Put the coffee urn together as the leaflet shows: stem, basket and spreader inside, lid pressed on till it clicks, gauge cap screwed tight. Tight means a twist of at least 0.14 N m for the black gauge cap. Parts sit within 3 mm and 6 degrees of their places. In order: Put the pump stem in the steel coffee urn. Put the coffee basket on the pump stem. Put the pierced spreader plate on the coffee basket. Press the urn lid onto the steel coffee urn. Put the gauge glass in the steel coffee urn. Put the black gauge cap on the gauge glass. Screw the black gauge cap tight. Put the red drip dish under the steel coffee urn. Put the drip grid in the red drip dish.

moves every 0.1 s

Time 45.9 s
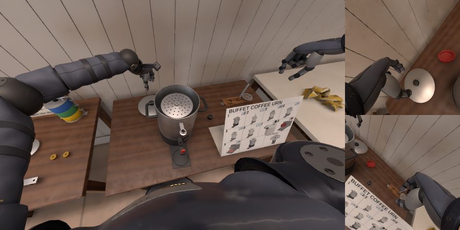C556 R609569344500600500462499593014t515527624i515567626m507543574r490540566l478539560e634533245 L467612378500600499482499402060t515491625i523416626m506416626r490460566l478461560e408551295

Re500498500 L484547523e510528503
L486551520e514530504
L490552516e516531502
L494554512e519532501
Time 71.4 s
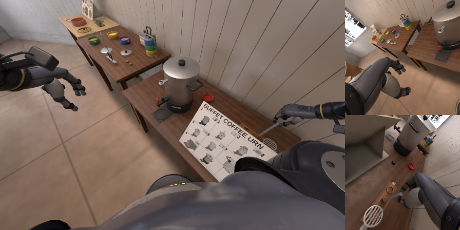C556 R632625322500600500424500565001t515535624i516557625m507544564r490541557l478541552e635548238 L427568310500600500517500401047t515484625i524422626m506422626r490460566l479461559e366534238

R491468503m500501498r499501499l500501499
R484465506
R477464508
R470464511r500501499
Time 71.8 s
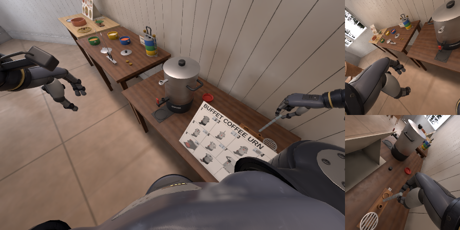C556 R624609325501600500424500565001t515535624i516557626m507545562r490542556l478542551e634544236 L427568310500600500517500401047t515484625i524422626m506422626r490460566l479461559e366534238

R464464513
R458466515
R456468516
R454470517
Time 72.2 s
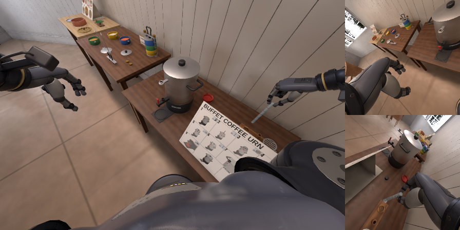C556 R606594331501600500424501565001t515535624i516557626m507545562r490543556l478542551e635540239 L427568310500600500517500402047t515484625i524422626m506422626r490460566l479461559e366534238

R454471517
R453472517500500501500
R453472517
R453472517
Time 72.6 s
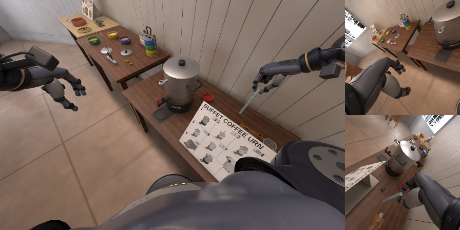C556 R589584338500600500424500565001t515535624i516557626m507545562r490543556l478542551e635540250 L427568310500600500517500401047t515484625i524422626m506422626r490460566l479461559e366534238

R453473516
R452473516
R452473517
R452474517
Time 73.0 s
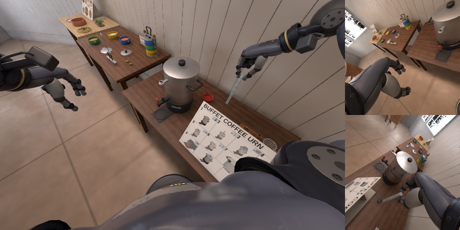C556 R566571346500600500424500565001t515535624i516557626m507545562r490543556l478542551e634546270 L427568310500600500517500401047t515484625i524422626m506422626r490460566l479461559e366534238

R452475517
R451475516e474516564
R450476516e468509561
R449477516e463502557
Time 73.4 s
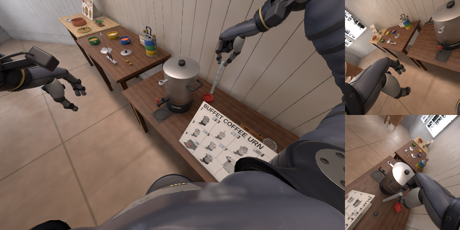C556 R545560353500600500424500565001t515535624i516557626m507545562r490543556l478542551e623552297 L427568310500600500517500402047t515484625i524422626m506422626r490460566l479461559e366534237

R449479515
R449480515
R448482515
R447485515
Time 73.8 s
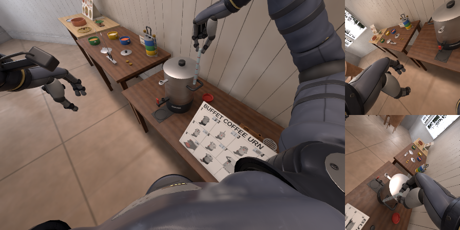C556 R523552359500600500424500565001t515535624i516557626m507545562r490543556l478542551e604550317 L427568310500600500517500402047t515484625i524422626m506422626r490460566l479461559e366534238

R447488516
R447494517
R448499517
R453507516e462493515
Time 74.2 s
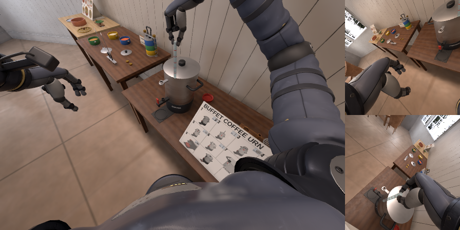C556 R501550366500600500424501565001t515535624i516557626m507545562r490543556l478542551e584547329 L427568310500600500517500402047t515484625i524422626m506422626r490460566l479461559e366534238

R458513516e468498511
R467515514
R475517511
R485515508
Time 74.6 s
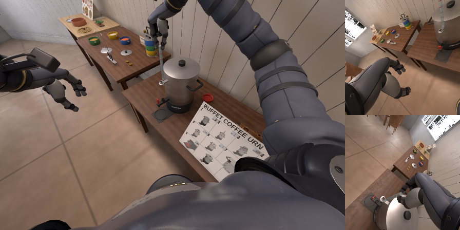C556 R487557372500600500424501565001t515535624i516557626m507545562r490543556l478542551e572547333 L427568310500600500517500401047t515484625i524422626m506422626r490460566l479461559e366534237

R491512505
hold
R500502500
hold
